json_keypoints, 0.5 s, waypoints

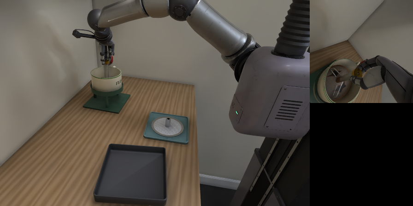R 586 -304 1064, 0 0 -100, 0 -100 0, 20, tips 21 23 104, 19 57 105, 5 54 105, -9 34 49. Base. Camera 326 477 1359, 4 -85 -52, -99 -9 7
{"arm": {"points": [585.9, -304.2, 1183.6, 585.9, -284.1, 1063.6, 586.0, -324.1, 1063.6], "thumb": [20.9, 22.7, 104.1], "index": [19.2, 56.9, 105.2], "middle": [4.7, 53.6, 104.5], "ring": [-8.6, 34.2, 48.7]}, "base": [0.0, 0.0, 0.000]}

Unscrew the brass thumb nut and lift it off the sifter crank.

{"arm": {"points": [588.9, -304.4, 1183.6, 585.3, -291.4, 1063.7, 592.4, -316.5, 1063.6], "thumb": [10.9, 50.8, 92.1], "index": [17.4, 41.6, 100.2], "middle": [4.9, 42.2, 99.3], "ring": [-8.6, 35.8, 46.4]}}
